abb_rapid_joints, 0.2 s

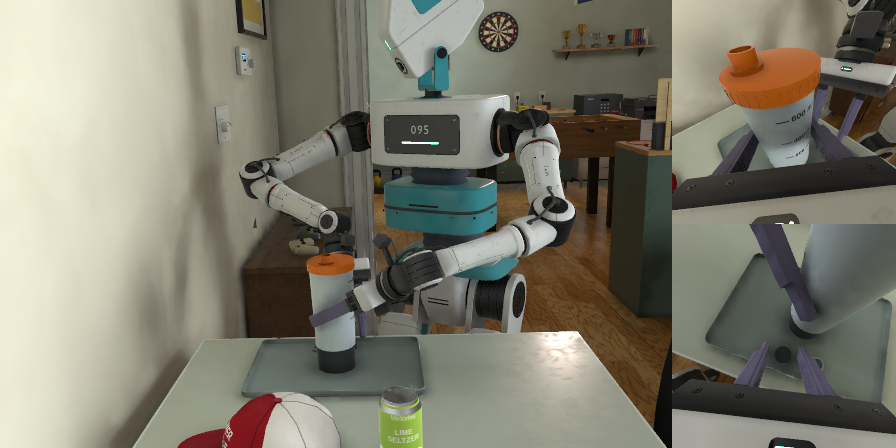R joints 68 36 -101 112 -139 54 47, 447 -36 39, 36 34 -87, 69 -72 0, 51. L joints 58 25 -69 64 -59 60 -81, 532 -21 121, -7 -86 -50, -100 8 0, 85. Torso joints 374. Base. Camera 1534 699 603, -80 -55 -23, -56 83 -5
T_ROB_R: MoveAbsJ [67.7,35.8,-100.6,112.0,-138.6,53.6,47.3], vmax, fine, tool0;
T_ROB_R: g_MoveTo 51.5;
T_ROB_L: MoveAbsJ [57.6,25.5,-69.1,63.9,-58.6,59.7,-81.1], vmax, fine, tool0;
T_ROB_L: g_MoveTo 84.7;
Set_torso [373.9];
Set_base [0.0,0.0,0.0];

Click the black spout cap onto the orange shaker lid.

T_ROB_R: MoveAbsJ [66.4,35.4,-100.9,110.7,-140.0,52.6,47.3], vmax, fine, tool0;
T_ROB_L: MoveAbsJ [57.7,25.5,-69.1,64.0,-58.6,59.7,-81.0], vmax, fine, tool0;
T_ROB_L: g_MoveTo 71.9;
